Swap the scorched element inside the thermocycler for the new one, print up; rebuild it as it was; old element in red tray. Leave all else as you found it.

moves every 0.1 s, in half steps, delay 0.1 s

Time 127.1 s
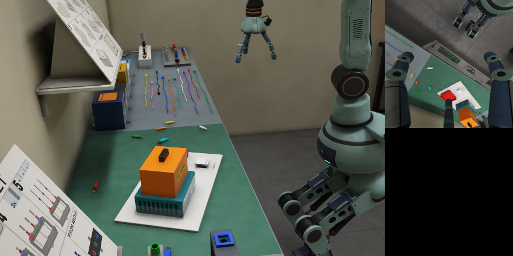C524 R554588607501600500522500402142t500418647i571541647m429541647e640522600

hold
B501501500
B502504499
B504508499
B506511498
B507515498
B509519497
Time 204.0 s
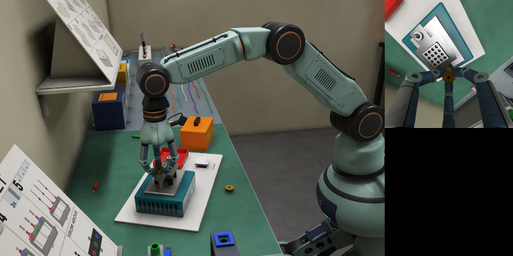C524 R473629469500600500531500405020t500482645i515509646m484509646e555551496

R500498500500390500500
R500498500502390500500
R500498500500400500500t500513494i483488490m518491490
R500498500500434500500t500505498i494496497m507497497
R500498500500472500500t500499500i501500500m499500500
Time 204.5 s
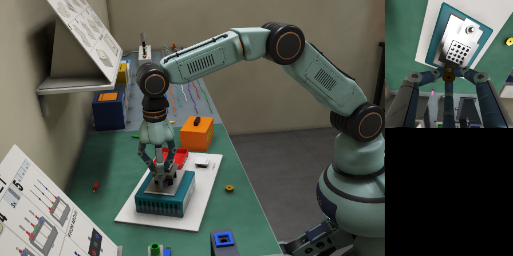C524 R473629469500600500597500476020t500482646i515509646m484509646e555551496

Rt500497500i503501500m497502500
R500500500500506500500t500495500i504502500m496503500
R500500500500546500500
R500500500500588500500t500498500i503502500
R500500500500604500500t500499500i503502500m498501500
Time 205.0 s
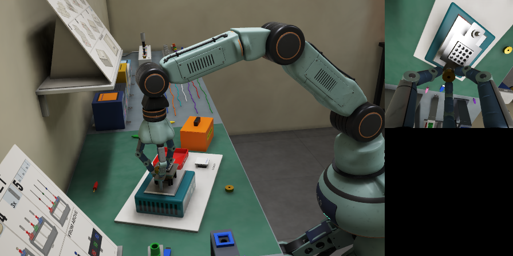C524 R473629469500600500596500473030t500477646i519511646m480512646e555551496

R500500500500610500500t500499500
R500500500500608500500t500498500
R500500500500608500500
R500500500500608500500
R500500500500608502500t500499501m499500501
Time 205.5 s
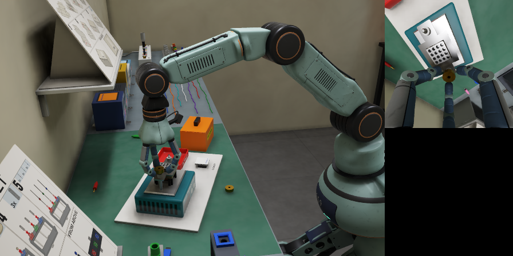C524 R473629469500600500527500404035t500475646i522513646m478513646e555551496

R500500500500608502500
R500500500498610500500
R500502500498610500500
R500500500500610500500
R500500500500610500500
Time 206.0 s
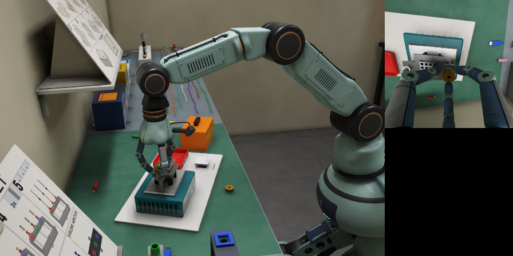C524 R473629469500600500432500427036t500474647i522513646m477513647e555551496

R500500500498608500500
R500500500498610500500
R500500500500612500500
R500500500500608500500
R500500500500608502500
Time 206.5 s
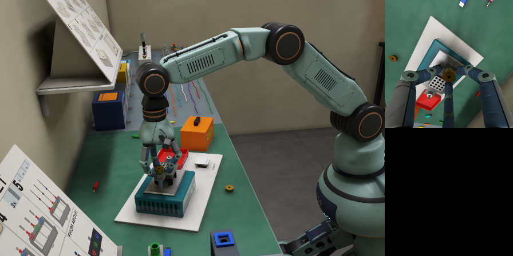C524 R473629469500600500403500523036t500474647i522513646m477513647e554552496

R500500500500608502500
R500500500500610500500
R500500500498610500500
R500500500498608500500
R500498500500608500500
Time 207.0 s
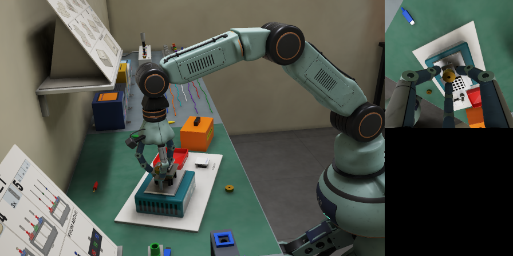C524 R473629469500600500471500596036t500474647i522513646m477513647e555551496

R500500500500608500500t500506500i496497501m505497500
R500500500500608500500i492495501
R500500500500602500500t500506499i496498500m505497499
R500500500500562500500t500506500i495497500m506497500
R500500500500524500500t500507497i492496496m508496496
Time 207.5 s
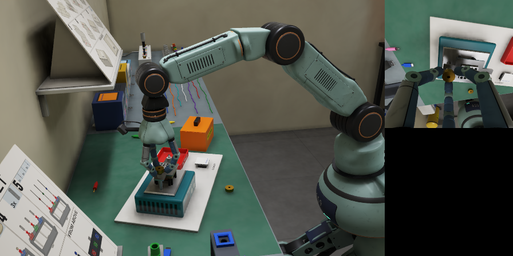C524 R473629469500600500565500576026t500479647i517510647m481510647e554551496

Rt500513494i483490490m517491491
Rt500518490i477487485m522487485
R500500500500492500500
R500498500500454500500i477488486m521486486
R500498500500412500500t500517491
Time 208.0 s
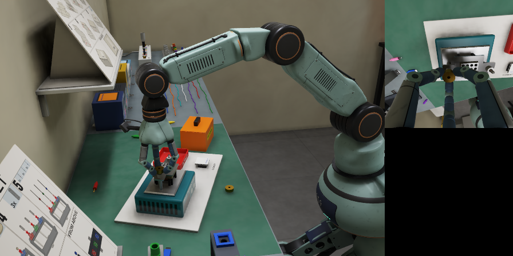C524 R473629469500600500571500570021t500482646i516508646m484510646e554552496

R500498500500396500500t500518490i477486484m523487485
R500498500500394500500m525488485
R502498500500392500500i479484485m526489485
R502498500500390500500
R502498500500392500500
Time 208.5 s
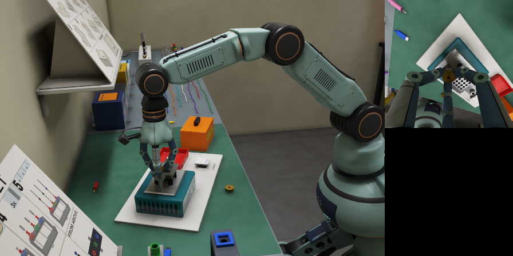C524 R473629469500600500485500599020t500482646i514510646m483507646e554552496

R500498500500392500500
R500498500500392500500
R502498500500392500500
R502498500500392500500i479483485m526490485
R500498500502390500500
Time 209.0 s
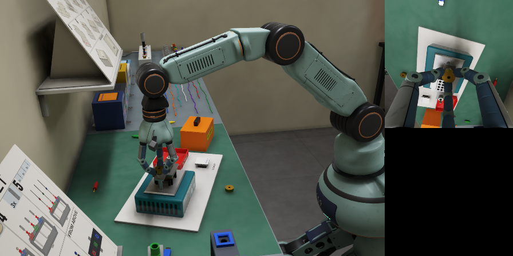C524 R473629469500600500408500538020t500482646i515510646m483508646e555551496

R500498500502392500500
R500498500500392500500
R500498500500390500500
R500498500500392500500
R500498500500392500500
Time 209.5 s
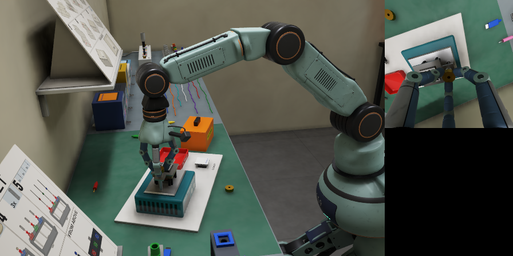C524 R473629469500600500420500440020t500482646i516509646m484509646e555551496

R500498500502392500500
R500498500502394500500
R500498500500392500500
R500498500500392500500
R502498500502392500500
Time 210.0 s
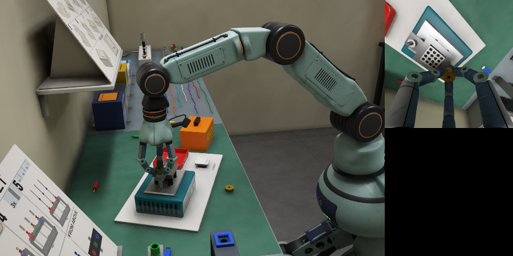C524 R473629469500600500510500401020t500482646i516509646m485509646e555551496

R502500500502392500500
R500500500500398500500i476486484m523487485
R500498500500436498500
R500496500
R500496500
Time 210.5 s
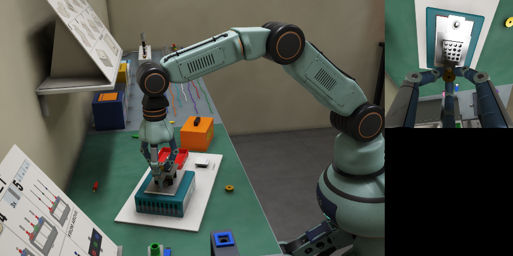C524 R473628469500600500584500445020t500482646i516509646m485509646e555551496

R500498500500500502500
hold
R500500500500500500500
R500498500
R500490500
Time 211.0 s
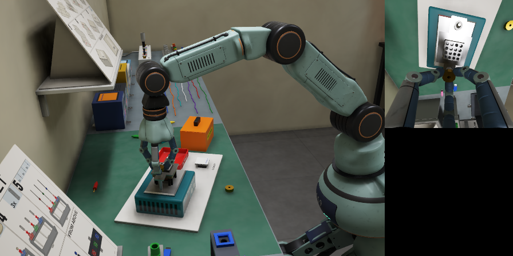C524 R473628469500600500584500447020t500482646i516509646m485509646e555551496

R500484500
R502488500
hold
R500500500
hold
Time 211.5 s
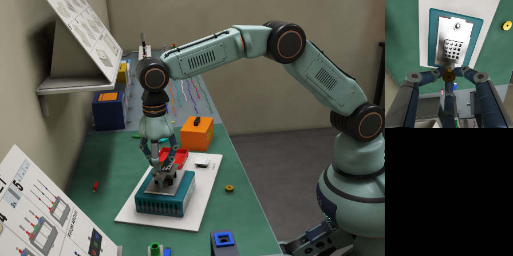C524 R473626469500600500584500446020t500482646i516509646m485509646e555551496

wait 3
R510492500500520500500
R522488501500544500500
R533490501500568500500m522487485
R541498501500586500500
R551506501500594500500
